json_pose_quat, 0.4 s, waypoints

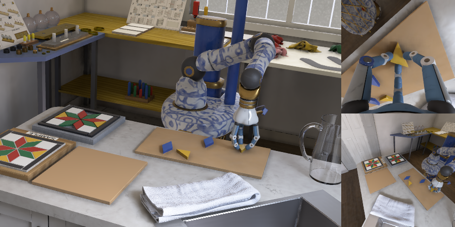R 436 318 31, 0 0 -100, 91 42 0, 26, tips 0 -21 147, 18 11 147, -18 10 147. Base. Camera 2135 602 789, -88 -29 -36, -34 94 7
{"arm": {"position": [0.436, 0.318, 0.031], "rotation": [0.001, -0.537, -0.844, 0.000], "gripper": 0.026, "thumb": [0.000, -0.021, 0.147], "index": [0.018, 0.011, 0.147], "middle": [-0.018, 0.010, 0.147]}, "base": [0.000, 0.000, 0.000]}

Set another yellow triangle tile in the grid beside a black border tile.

{"arm": {"position": [0.436, 0.318, 0.035], "gripper": 0.011, "thumb": [0.000, -0.017, 0.144], "index": [0.011, 0.007, 0.144], "middle": [-0.012, 0.007, 0.144]}}
